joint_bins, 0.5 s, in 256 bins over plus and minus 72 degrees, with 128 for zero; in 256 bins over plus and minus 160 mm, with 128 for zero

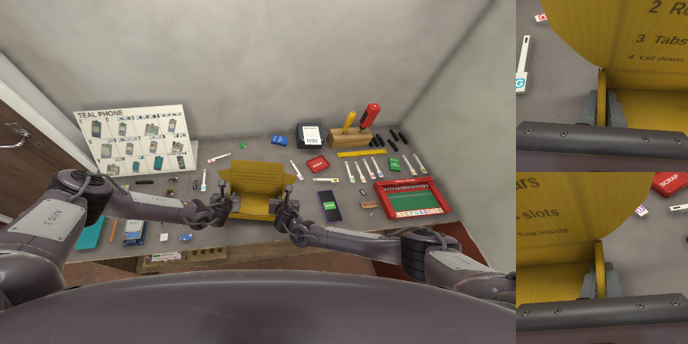R joints 28 27 -89 76 25 -51 74, 493 -103 825, 70 -7 -71, -10 -100 0, 9. L joints 56 26 -125 77 10 -44 108, 513 112 825, 70 -8 -71, -12 -99 -1, 14. Torso joints 915. Base. Head 0 57. Camera 118 -1 1613, 54 0 -84, 0 -100 0

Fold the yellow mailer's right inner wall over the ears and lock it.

129 124 125 124 130 122 124 59 128 128 128 128 128 129 128 60 128 128 128 128 128 128
